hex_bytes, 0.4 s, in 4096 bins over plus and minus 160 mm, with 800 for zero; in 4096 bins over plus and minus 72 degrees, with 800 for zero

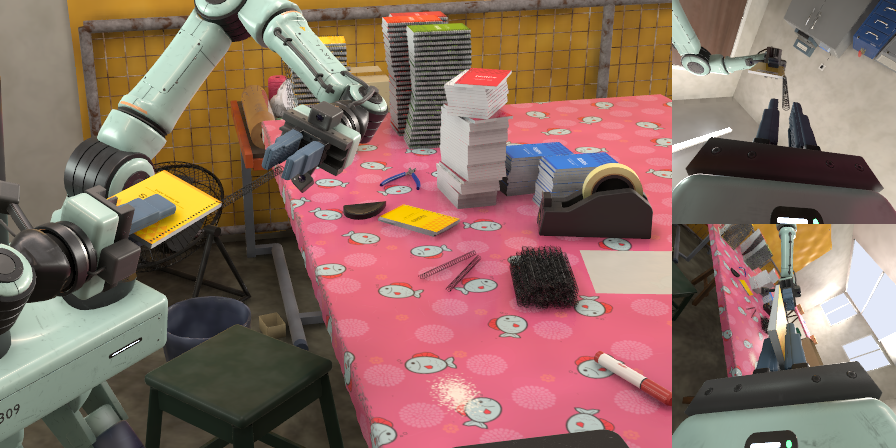R -197 381 961, 51 4 86, 31 -94 -15, 9. L -73 383 1133, -44 0 -90, 84 34 -41, 18. Camera 712, -1 38 92, 100 2 0

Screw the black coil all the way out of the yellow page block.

800800800800800800FFF87F8077F68027FA939CE6
